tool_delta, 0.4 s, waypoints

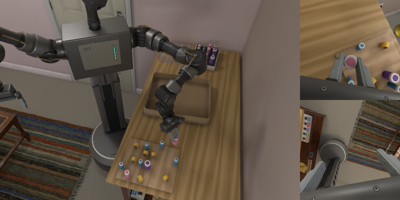R -590 723 576, 0 100 0, -96 0 -29, 110. L 145 1028 623, 32 87 -39, -77 0 -64, 25. Base. Camera 1194, 0 75 66, 100 -1 0

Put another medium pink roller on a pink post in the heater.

R500500500500500500500 L470349483505500493493 B500500500
